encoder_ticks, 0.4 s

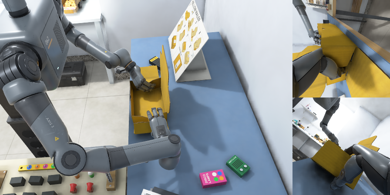R joints 22 43 -33 74 134 -79 -103, 455 -126 62, -10 70 -71, -10 70 71, 93, tips 17 -9 123, 28 100 126, 6 102 125, -18 102 121. L joints -13 43 -37 117 32 -21 -70, 457 143 22, 75 1 -67, -2 100 -1, 0, tips 17 -40 122, 24 -54 124, 6 -52 125, -13 -50 120. Torso joints 761. Base. Camera 458 -790 932, -2 69 -72, 100 -5 -8
2293,2534,1670,2887,3570,1150,875,93,17,-9,123,28,100,126,6,102,125,-18,102,121,1898,2538,1633,3378,2412,1810,1256,0,17,-40,122,24,-54,124,6,-52,125,-13,-50,120,761,0,0,2048

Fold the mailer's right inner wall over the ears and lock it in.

2275,2524,1671,2946,3556,1214,896,93,17,-9,123,29,102,125,6,102,124,-17,102,121,1901,2533,1624,3357,2413,1828,1244,0,22,-70,107,22,-36,115,6,-41,119,-13,-48,119,760,0,0,2048
